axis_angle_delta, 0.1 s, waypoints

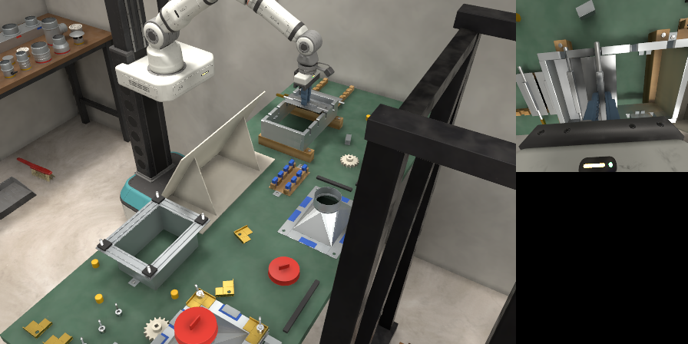R 719 57 132, 0 0 -100, 7 -100 0, 11. Base. Camera 1487 -1244 1051, -46 61 -64, 80 60 -1

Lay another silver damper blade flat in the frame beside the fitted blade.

position: -0.1 0.0 -1.6; rotation: 0.59 -0.70 0.40 0.5; gripper: 0.0
